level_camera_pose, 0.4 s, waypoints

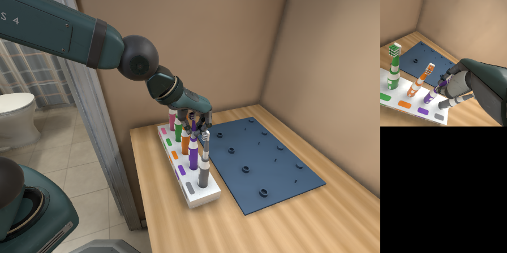R 14 312 395, -2 99 11, 98 -1 20, 3, tips 15 38 124, 20 57 126, 4 54 125. Base. Camera 485, 1 61 79, 100 -2 0
R504578349498599511598499520003t500500500i500500500m500500500 B500500500

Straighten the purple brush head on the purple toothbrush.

R504579347498599513599500514000t504522491i499484493m500493497
